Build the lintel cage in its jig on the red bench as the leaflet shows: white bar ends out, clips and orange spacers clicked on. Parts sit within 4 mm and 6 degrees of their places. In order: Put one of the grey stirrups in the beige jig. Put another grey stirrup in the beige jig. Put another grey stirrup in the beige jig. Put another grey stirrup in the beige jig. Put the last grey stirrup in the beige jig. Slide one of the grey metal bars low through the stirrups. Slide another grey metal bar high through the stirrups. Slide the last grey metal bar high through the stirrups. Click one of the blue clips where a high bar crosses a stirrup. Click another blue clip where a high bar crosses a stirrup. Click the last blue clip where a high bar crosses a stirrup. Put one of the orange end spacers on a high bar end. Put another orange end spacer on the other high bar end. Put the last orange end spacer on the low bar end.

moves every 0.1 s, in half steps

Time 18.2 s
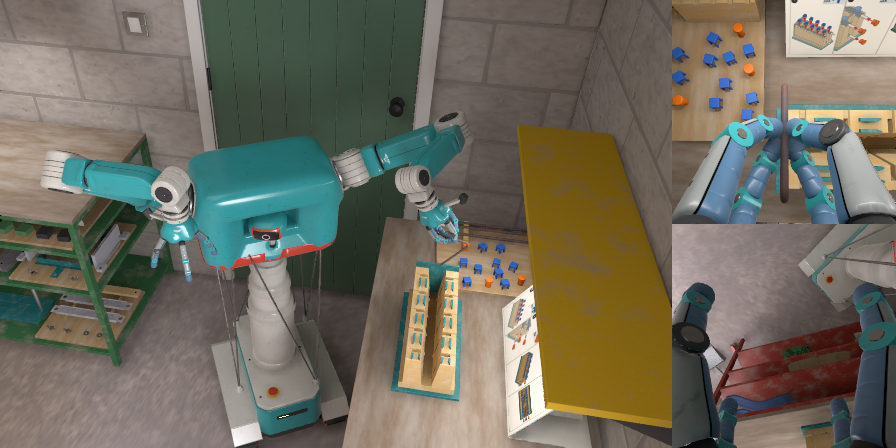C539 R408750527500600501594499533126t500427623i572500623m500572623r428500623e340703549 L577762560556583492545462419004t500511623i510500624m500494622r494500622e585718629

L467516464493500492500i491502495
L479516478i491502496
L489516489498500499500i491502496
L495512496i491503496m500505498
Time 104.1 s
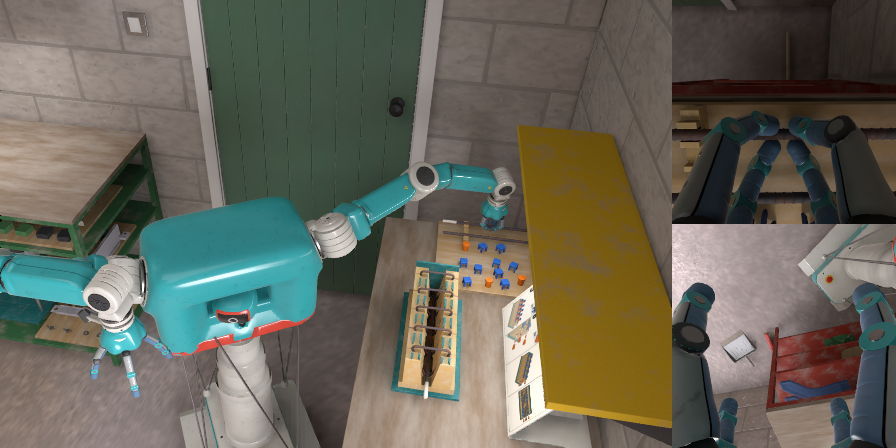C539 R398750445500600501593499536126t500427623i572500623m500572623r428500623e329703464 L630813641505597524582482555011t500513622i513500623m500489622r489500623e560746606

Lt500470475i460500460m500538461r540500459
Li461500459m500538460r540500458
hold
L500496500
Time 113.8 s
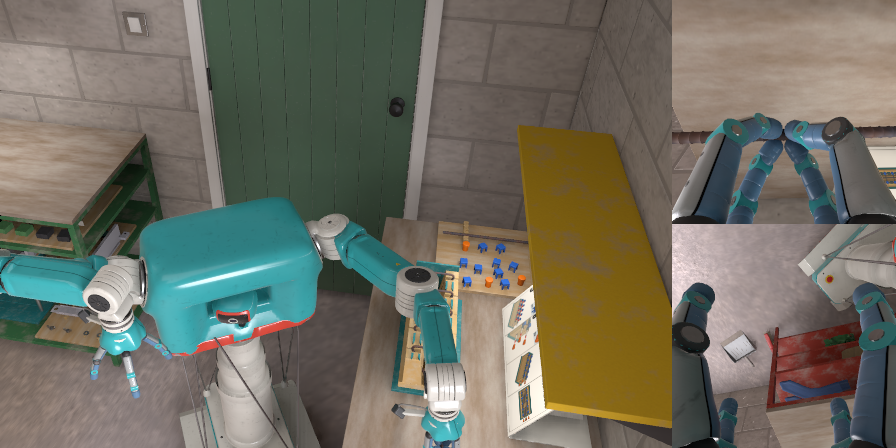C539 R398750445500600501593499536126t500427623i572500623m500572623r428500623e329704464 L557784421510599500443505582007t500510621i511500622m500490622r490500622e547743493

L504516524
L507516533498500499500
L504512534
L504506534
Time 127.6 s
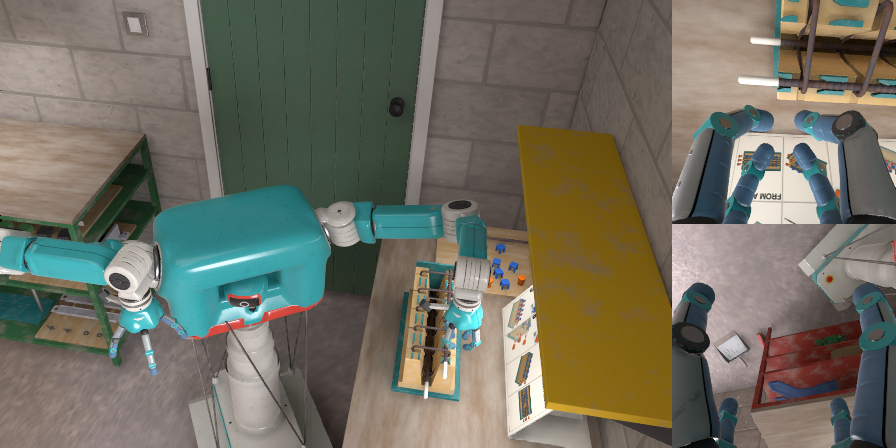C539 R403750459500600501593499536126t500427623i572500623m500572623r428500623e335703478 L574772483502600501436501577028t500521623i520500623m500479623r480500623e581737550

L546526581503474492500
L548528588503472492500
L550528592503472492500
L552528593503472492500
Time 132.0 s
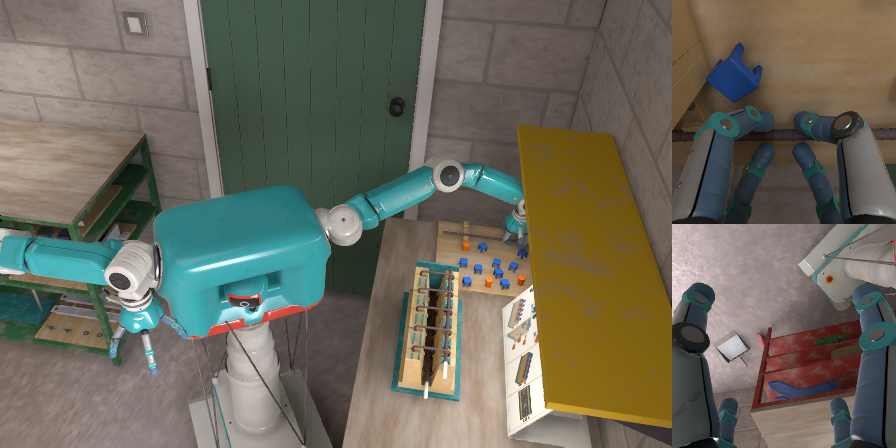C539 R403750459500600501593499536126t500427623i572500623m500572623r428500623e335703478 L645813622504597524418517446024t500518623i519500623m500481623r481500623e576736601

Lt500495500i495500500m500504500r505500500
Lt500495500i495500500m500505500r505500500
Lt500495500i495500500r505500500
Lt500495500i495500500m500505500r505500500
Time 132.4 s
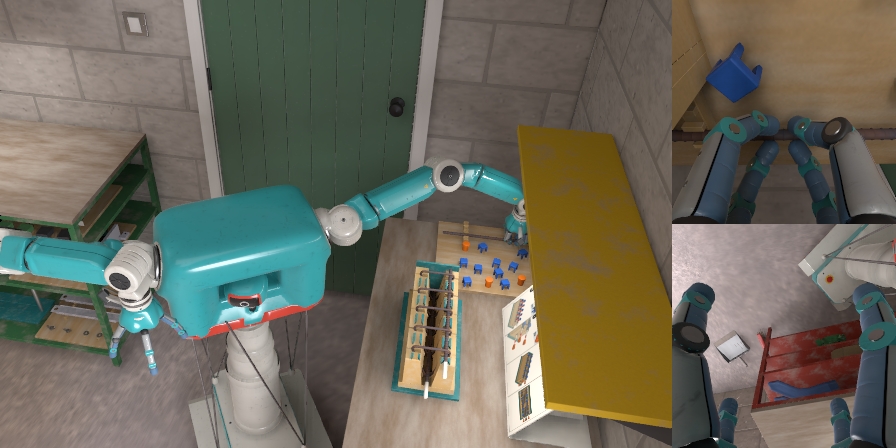C539 R403750459500600501593499536126t500427623i572500623m500572623r428500623e335703478 L645813622504597524418517446015t500513624i514500623m500485623r486500624e576736601

Lt500500499i495500500m500503500r500500499
Lt500492496i490500495m500510495r511500495
Lt500479486i473500480m500528480r529500480
Lt500470476i462500462m500539463r539500463
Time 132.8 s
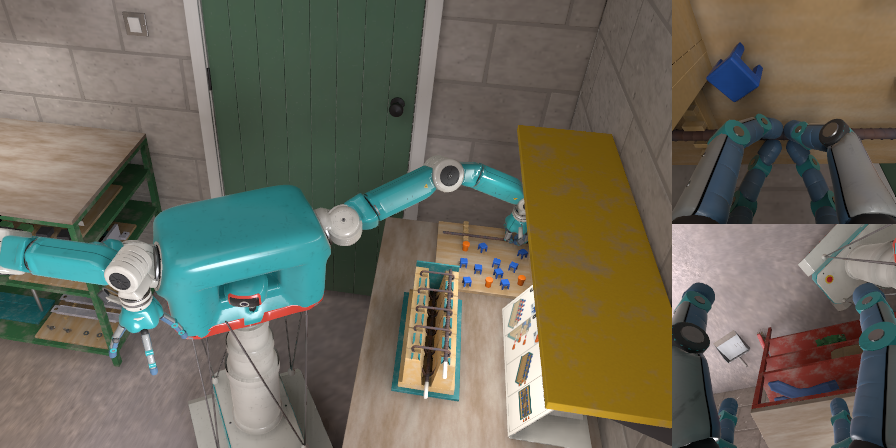C539 R403750459500600501593499536126t500427623i572500623m500572623r428500623e335703478 L645813622504597524418517446008t500509622i511500623m500488623r488500623e576736601

Lt500471474i461500458m500540459r540500458
hold
L500496500
L499484502
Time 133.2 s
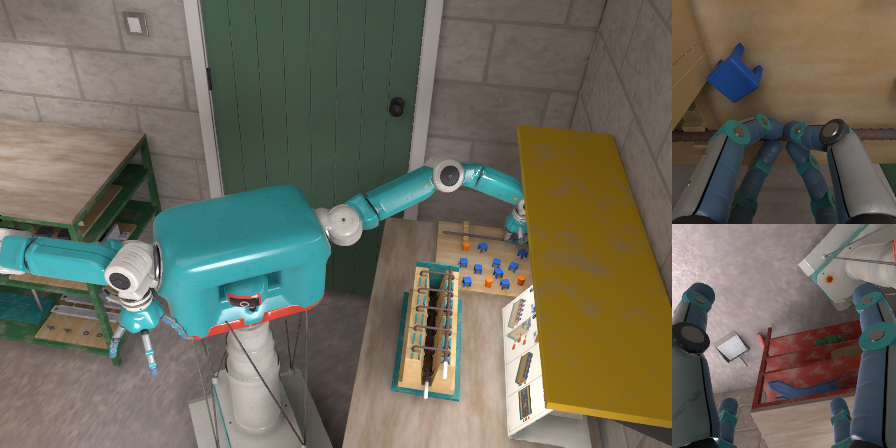C539 R403750459500600501593500536126t500427623i572500623m500572623r428500623e335703478 L645813622504597524418517446006t500508621i510500622m500489622r489500622e576736601

L499472502
L499464502
L499464502
L500478500
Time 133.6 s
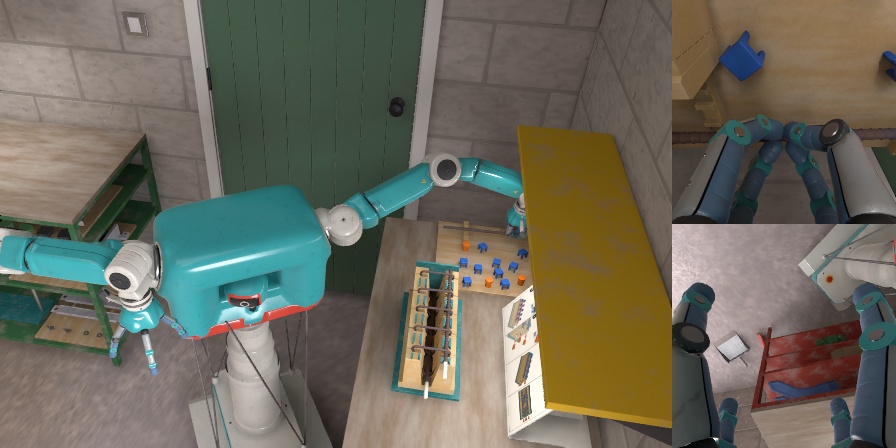C539 R403750459500600501593499536126t500427623i572500623m500572623r428500623e335703478 L645806622504597524418517446006t500509621i510500622m500489622r489500622e574734603

hold
hold
hold
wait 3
L498496499
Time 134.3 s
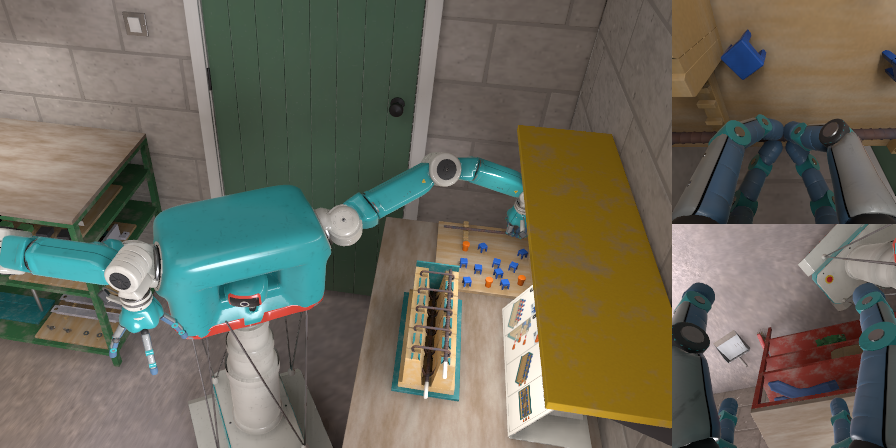C539 R403750459500600501593499536126t500427623i572500623m500572623r428500623e335703478 L645806622504597524418517446006t500509621i510500622m500489622r489500622e574733603

hold
hold
hold
L498484499
L495472494499502502500
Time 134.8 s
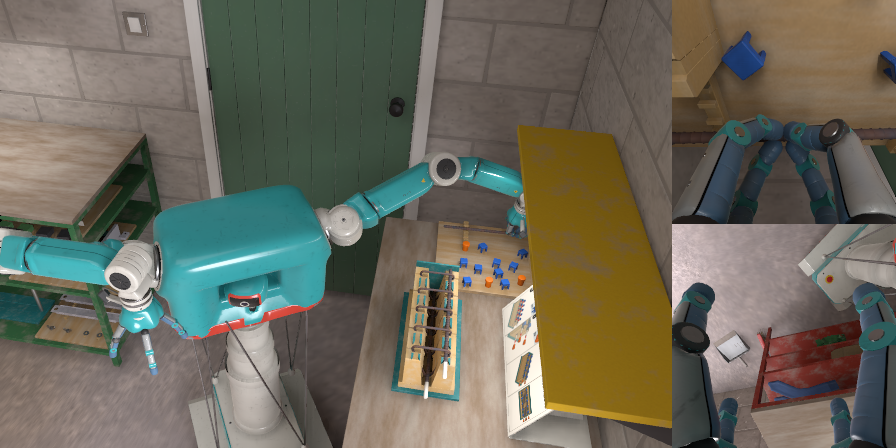C539 R403750459500600501593500536126t500427623i572500623m500572623r428500623e335703478 L645805622504597524418517446006t500509621i510500622m500489622r489500622e573733604

L482468478499506502500
L468468460497512500500e464472540
L454468439496518502500e457472545
L444470422496522502500
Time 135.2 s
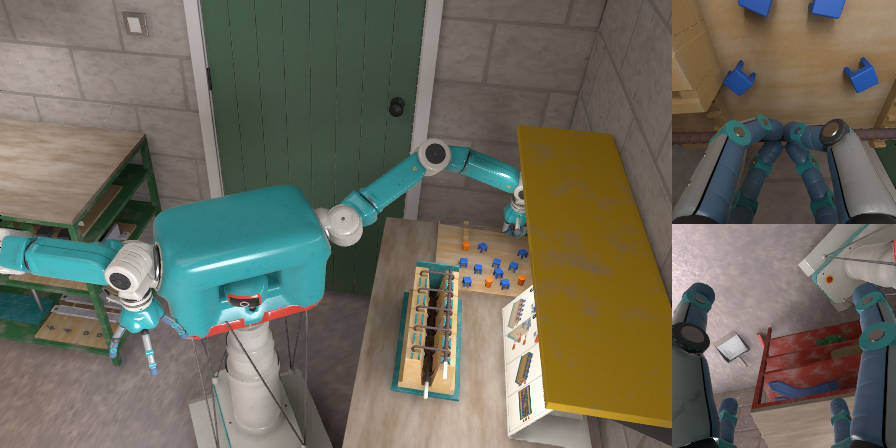C539 R403750459500600501593500536126t500427623i572500623m500572623r428500623e335703478 L639799613505597522413515453006t500509621i510500622m500489622r489500622e566728611

L439470415496524502500
L437470415496524502500
L436470413496524502500
L436472413495524504500
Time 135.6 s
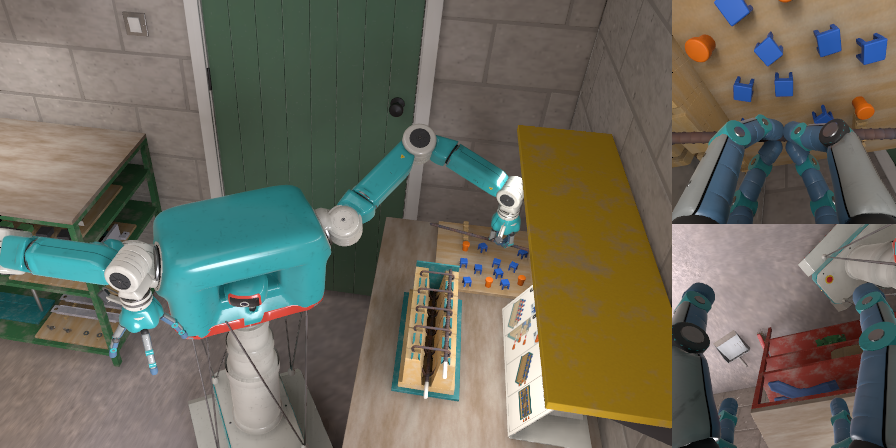C539 R403750459500600501593500536126t500427623i572500623m500572623r428500623e335703478 L625793594509598518406514470006t500509621i510500622m500489622r489500622e558721617

L436472413495524504500e486494512
L438472414495524504500e491500508
L438472414495524504500e499500502
L437472411495524504500e505502496
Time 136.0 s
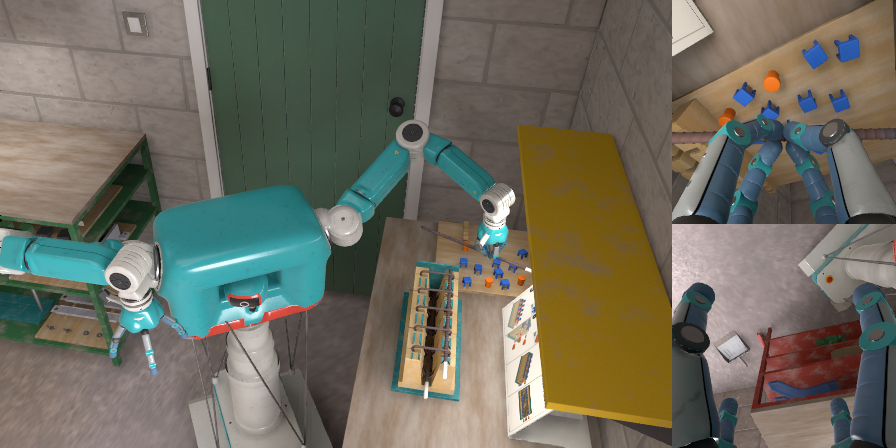C539 R403750459500600501593500536126t500427623i572500623m500572623r428500623e335703478 L611787574510599513402512487006t500509621i510500622m500489622r489500622e556720619

L439470412496524502500
L438470414496526502500
L439472412496526505500
L440474411496526505500
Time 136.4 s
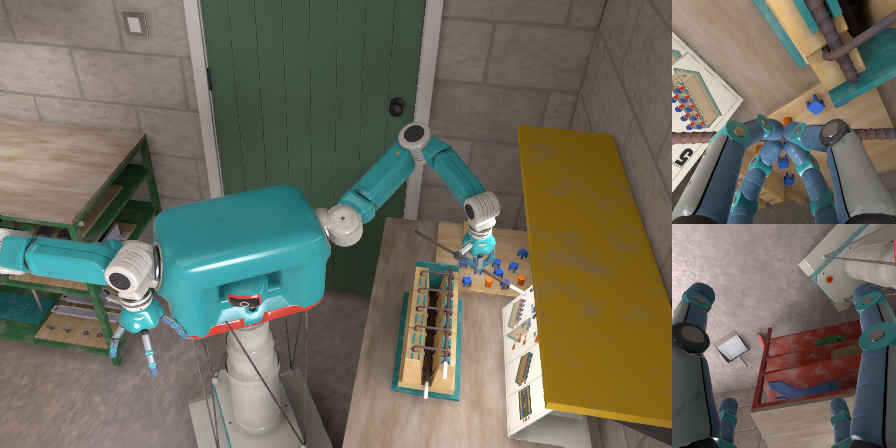C539 R403750459500600501593500536126t500427623i572500623m500572623r428500623e335703478 L597781555511599508401510506006t500509621i510500622m500489622r489500622e560721615

L445474407495528506500
L449474405497530508500
L454474403498530509500
L459476400500532510500
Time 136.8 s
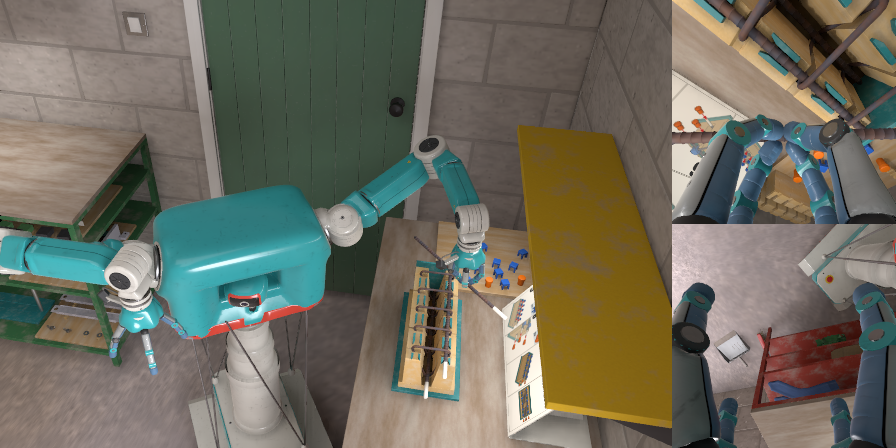C539 R403750459500600501593499536126t500427623i572500623m500572623r428500623e335703478 L586776534507600504404506528006t500509621i510500622m500489622r489500622e571726603

L460480398501532511500
L460484398500532510500
L456488400499532507500
L452492402499530504500e523528389
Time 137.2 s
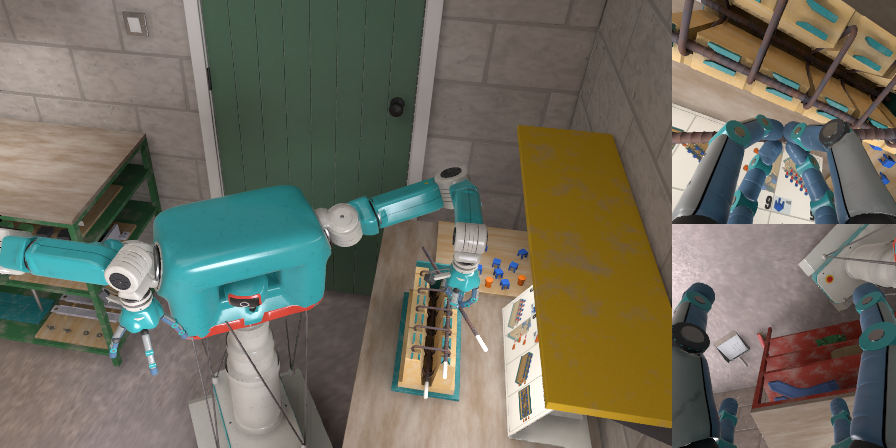C539 R403750459500600501593499536126t500427623i572500623m500572623r428500623e335703478 L576773511501600503414499551006t500509621i510500622m500489622r489500622e582735580

L449498402500526500500
L448502404500524497500
L445506404500524497500e490514391
L444508406499522494500e480500396
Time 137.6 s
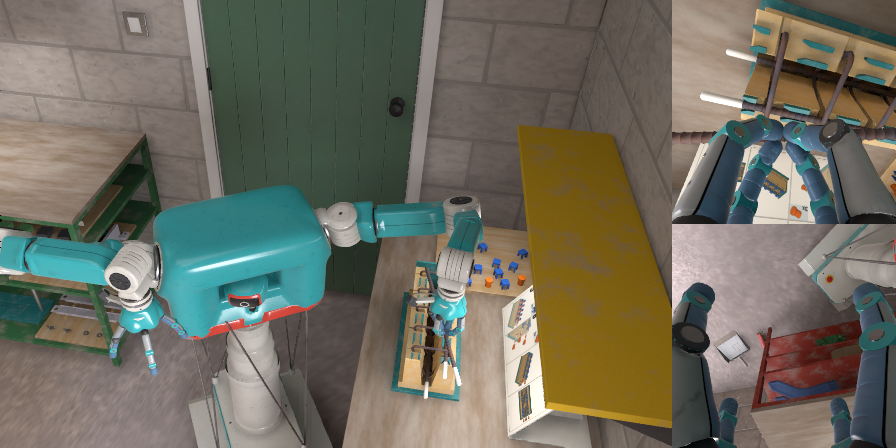C539 R403750459500600501593500536126t500427623i572500623m500572623r428500623e335703478 L565774489502600503426500567006t500509621i510500622m500489622r489500622e582740555

L443510407499522492500e470490401
L443510410498522493500e464490406
L447508416498520493500e461494414
L454506426498518493500
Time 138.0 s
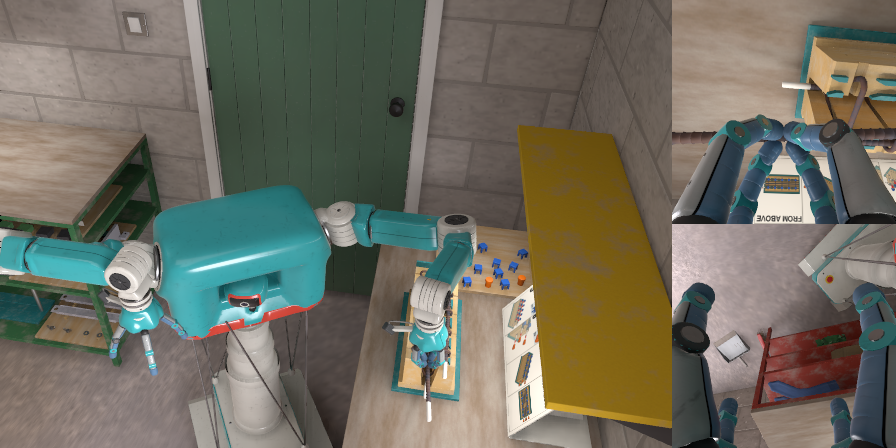C539 R403750459500600501593500536126t500427623i572500623m500572623r428500623e335703478 L553777468508600502438504578006t500509621i510500622m500489622r489500622e575738534

L465502447498514496500
L479500468500508497500
L491498485
hold
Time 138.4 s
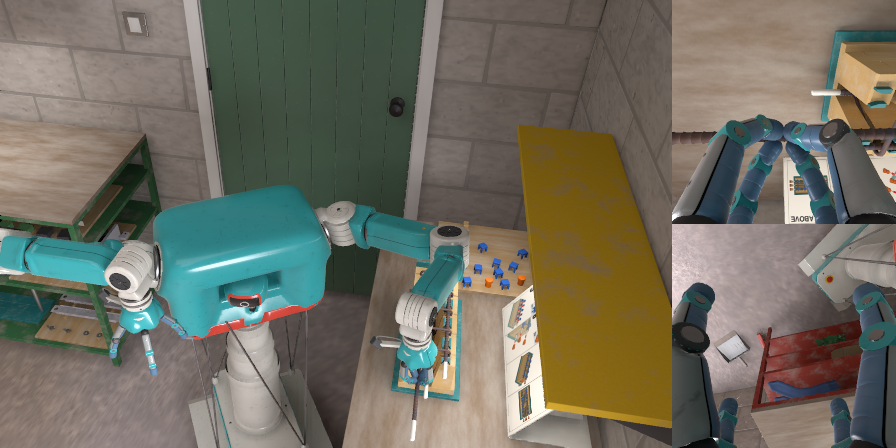C539 R403750459500600501593499536126t500427623i572500623m500572623r428500623e335703478 L548778460511599501444506582006t500509621i510500622m500489622r489500622e570739525

hold
hold
hold
hold
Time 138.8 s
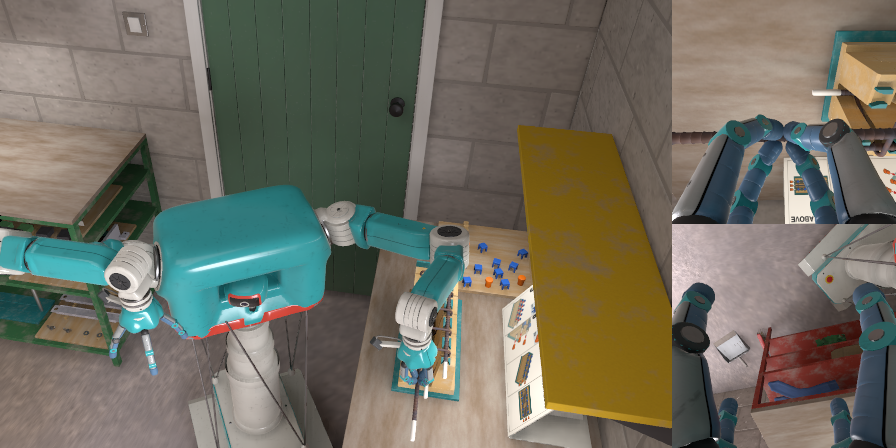C539 R403750459500600501593499536126t500427623i572500623m500572623r428500623e335703478 L548778460511599500444506582006t500509621i510500622m500489622r489500622e570739525

L499494504
hold
hold
hold
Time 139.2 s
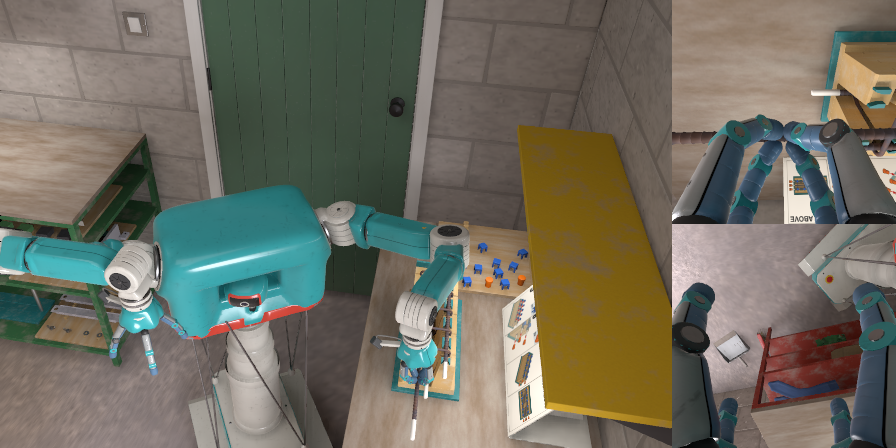C539 R403750459500600501593499536126t500427623i572500623m500572623r428500623e335703478 L548778460511599500444506582006t500509621i510500622m500489622r489500622e570739525

L496496489
L492498474
L484498449
L478498427497502500500
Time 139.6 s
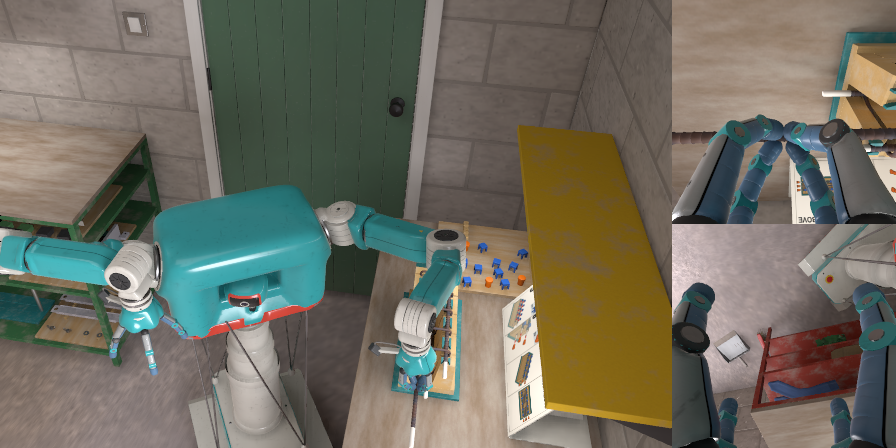C539 R403750459500600501593500536126t500427623i572500623m500572623r428500623e335703478 L546778454511599500443506582006t500509621i510500622m500489622r489500622e566739520

L475500412
L475502405497500500500
L477510409
L480516418
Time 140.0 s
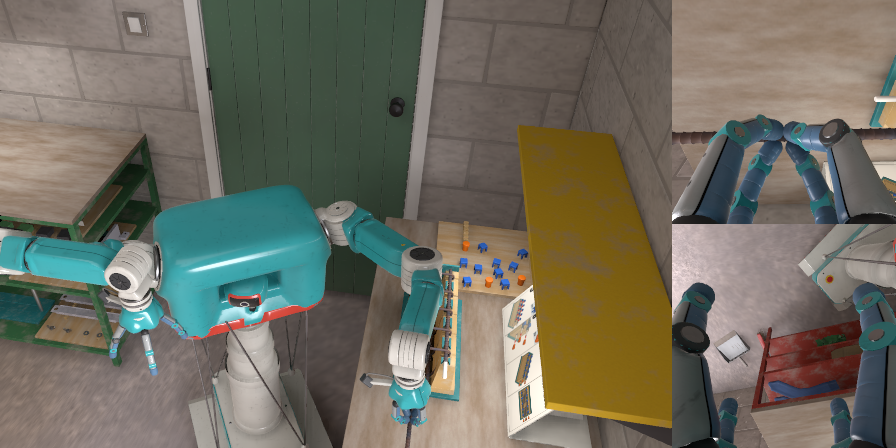C539 R403750459500600501593500536126t500427623i572500623m500572623r428500623e335703478 L541780433510600499444506582006t500509621i510500622m500489622r489500622e549740504

L486518443
L493516469
L500514497
L504514521498500499500
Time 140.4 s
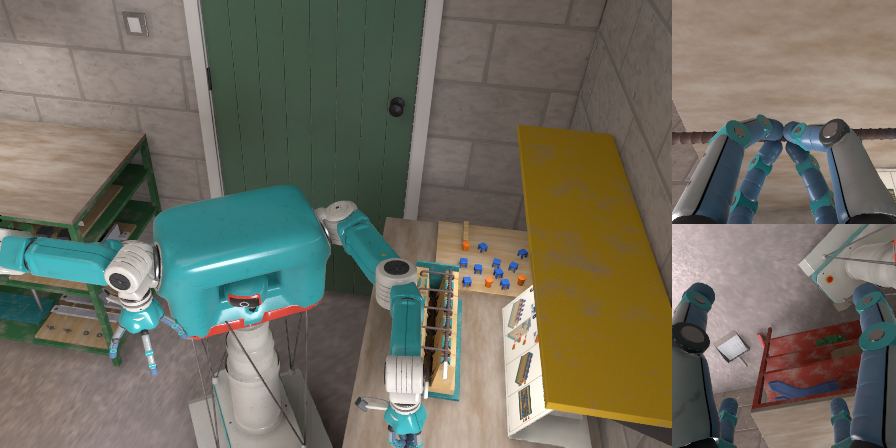C539 R403750459500600501593499536126t500427623i572500623m500572623r428500623e335703478 L539784425510599499444507582006t500509621i510500622m500489622r489500622e537742498

L507516533
L506514535
L504508534
L505502536
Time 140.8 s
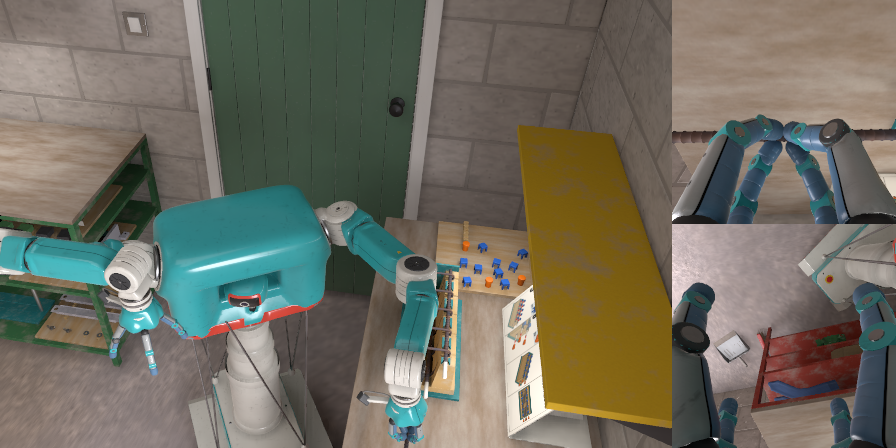C539 R403750459500600501593499536126t500427623i572500623m500572623r428500623e335703478 L540788432510599498444508582006t500508621i510500622m500489622r489500622e549744504

L507500543
L509498547
L510496556
L510496569
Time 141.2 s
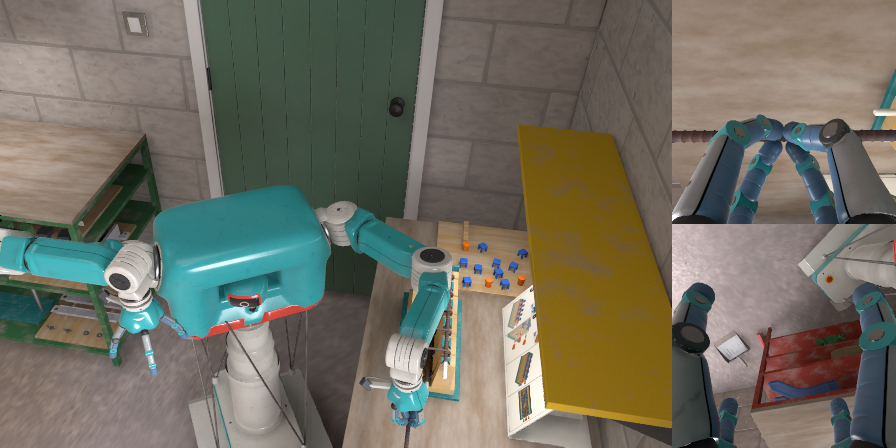C539 R403750459500600501593499536126t500427623i572500623m500572623r428500623e335703478 L542788442511599498444507582006t500508621i510500622m500489622r489500622e560744512

L513496578
L516496581
L514496579
L513498581
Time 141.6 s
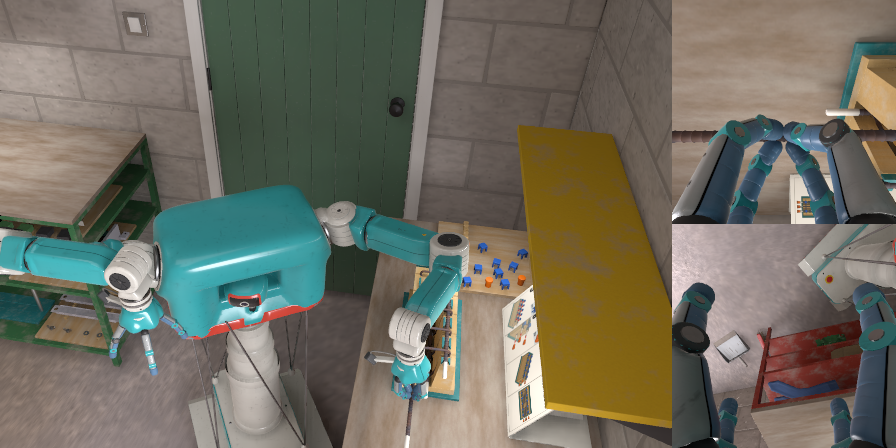C539 R403750459500600501593499536126t500427623i572500623m500572623r428500623e335703478 L545788460511599498444508582006t500508621i510500622m500489622r489500622e571744526

L514496579
L512496575
L509496557
L506496538
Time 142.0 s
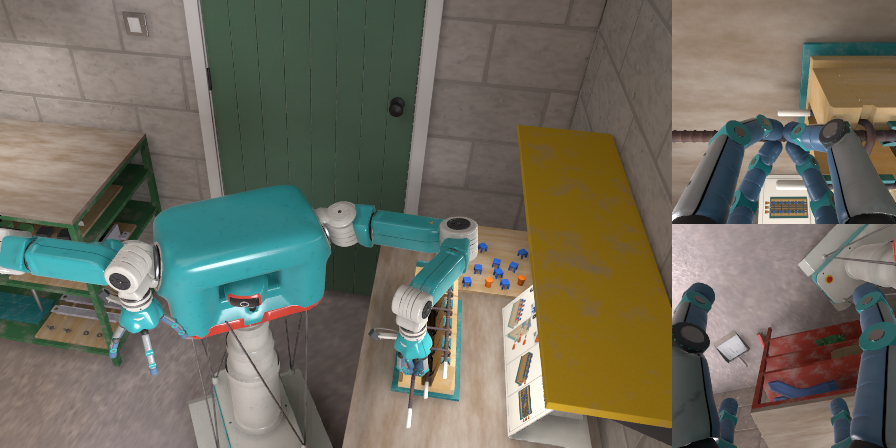C539 R403750459500600501593499536126t500427623i572500623m500572623r428500623e335703478 L548789476511599498444508582006t500508621i510500622m500489622r489500622e578743539

L504496518
hold
hold
hold
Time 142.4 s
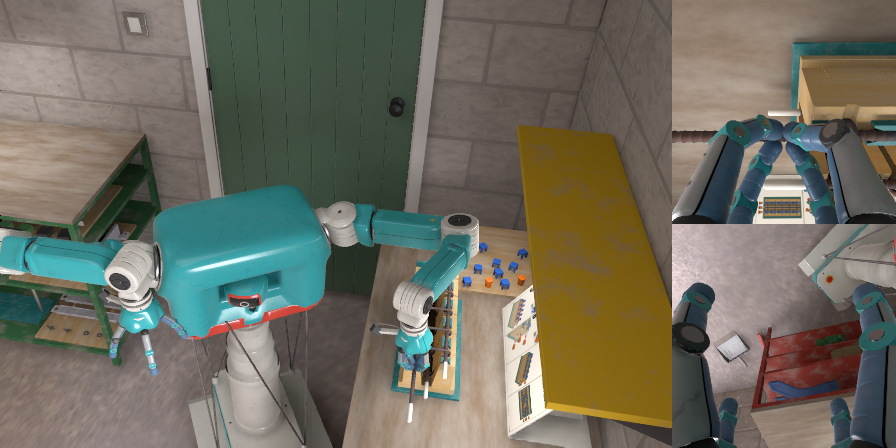C539 R403750459500600501593499536126t500427623i572500623m500572623r428500623e335703478 L549789478510599498444507582006t500508621i510500622m500489622r489500622e579742541

Lt500483488i475500481m500526481r527500480
Lt500498499i497500499m500503499r503500499
Lt500501500i501500500m500499500r499500500
Lt500503500i502500500m500497500r497500500
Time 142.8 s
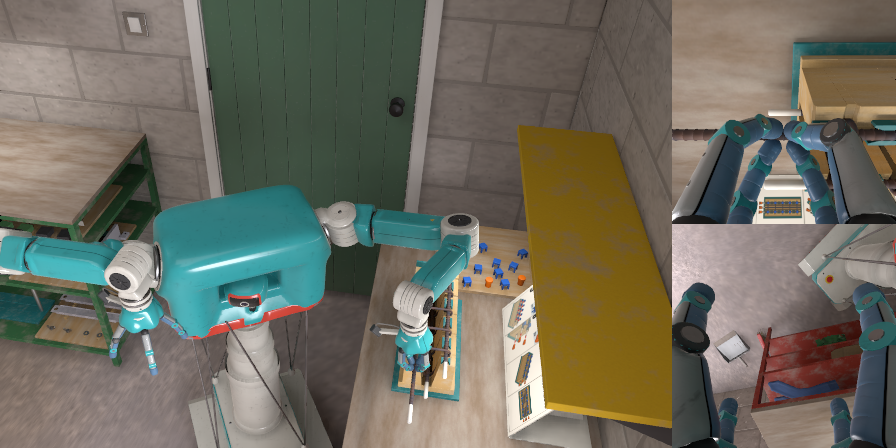C539 R403750459500600501593499536126t500427623i572500623m500572623r428500623e335703478 L549788478510599498444507582009t500510621i511500623m500487623r488500623e579742541

Li502500499
Lt500502500r498500500
Li502500500m500498500r498500500
Lm500499500
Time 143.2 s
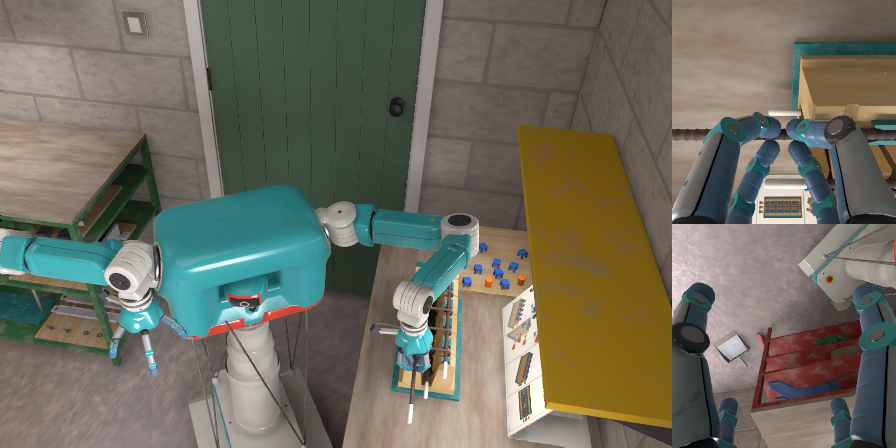C539 R403750459500600501593499536126t500427623i572500623m500572623r428500623e335703478 L549788478510599498444507582013t500512621i513500622m500485622r485500623e579742541

Li501500500
L499498502
hold
hold
